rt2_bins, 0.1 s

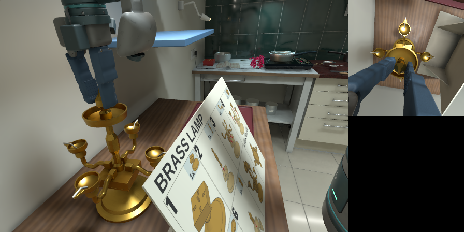R 608 322 280, 0 0 -100, -98 -17 0, 27. Base. Camera 300 524 412, 53 -72 -45, -82 -57 -5

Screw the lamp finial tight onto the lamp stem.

0 128 130 128 128 128 85 255 128 128 128
